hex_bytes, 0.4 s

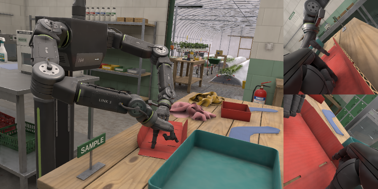R 118 373 807, 20 98 5, 95 -21 25, 60, tips 11 -11 103, 12 87 105, 5 37 63, -8 34 56, -18 33 50. L 95 383 955, -9 91 -40, 21 41 89, 0, tips 18 -37 68, 15 -41 105, 5 -36 62, -8 -34 56, -19 -32 50. Base. Camera 394, 2 23 97, 100 -8 0

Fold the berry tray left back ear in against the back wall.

9826E87C18008008004188138047FB8008008008008008008008008008008008008998BD7AD800800800FFF8008008007FA7FF7FE800800800800800800800800800800800800
